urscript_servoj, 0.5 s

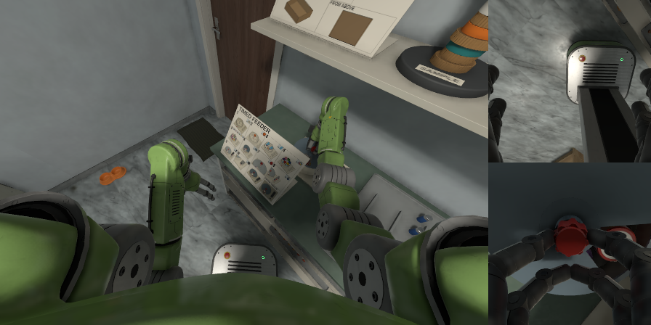R joints 12 35 21 46 134 128 -39, 630 -314 109, 0 0 -100, -95 32 1, 25, tips 19 -19 147, 18 22 147, -18 6 142, -18 -5 142. L joints 3 -64 90 91 110 160 -164, 325 212 180, 0 0 -100, 0 -100 0, 126, tips 18 74 147, 18 -74 147, -18 -74 147, -18 74 147. Torso joints 749. Base. Camera 102 3 781, 53 3 -85, 6 -100 0
servoj([0.2093, 0.6065, 0.3682, 0.8101, 2.3419, 2.2406, -0.6854]) # right
rq_move(204) # right
set_thumb([0.019, -0.019, 0.147]) # right
set_index([0.018, 0.022, 0.147]) # right
set_middle([-0.018, 0.006, 0.142]) # right
set_ring([-0.018, -0.005, 0.142]) # right
servoj([0.0591, -1.1131, 1.5661, 1.5895, 1.9115, 2.7894, -2.8595]) # left
rq_move(0) # left
set_thumb([0.018, 0.074, 0.147]) # left
set_index([0.018, -0.074, 0.147]) # left
set_middle([-0.018, -0.074, 0.147]) # left
set_ring([-0.018, 0.074, 0.147]) # left
set_torso([0.749])
set_base([0.000, 0.000, 0.0000])

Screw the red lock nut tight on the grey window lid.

servoj([0.2278, 0.7278, 0.1950, 0.8461, 2.3635, 2.2049, 0.4247]) # right
rq_move(234) # right
set_thumb([0.019, 0.001, 0.138]) # right
set_index([0.018, -0.007, 0.134]) # right
set_middle([-0.018, -0.007, 0.136]) # right
set_ring([-0.018, 0.007, 0.136]) # right
servoj([0.0595, -1.1121, 1.5669, 1.5871, 1.9114, 2.7896, -2.8600]) # left
set_base([0.000, 0.000, 0.0005])
